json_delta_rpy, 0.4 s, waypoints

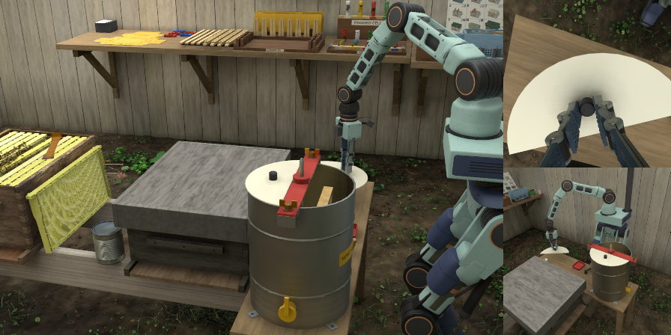R 408 -386 137, 0 2 -100, -54 84 2, 21. Base. Camera 232 1605 1000, 24 -88 -40, -97 -25 -2

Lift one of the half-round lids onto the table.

{"arm": {"position": {"x": 1.5, "y": -26.6, "z": -80.8}, "rotation": {"roll": -0.5, "pitch": -0.5, "yaw": 1.4}, "grip": 0.00}, "base": {"forward": 0.1, "left": -0.2, "turn_left": 0.0}}
